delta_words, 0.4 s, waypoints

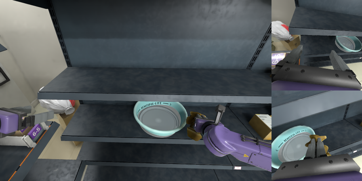R 310 445 415, 20 44 87, 97 1 -23, 9. L -356 321 326, 22 52 83, 97 0 -26, 94. Base. Head 0 34. Camera 1399, 0 57 82, 100 0 0

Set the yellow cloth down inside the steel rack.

R right 138 down 85 away 62 tipaway 6 cw 12 tipright 2 close 4 L right 0 B500500500
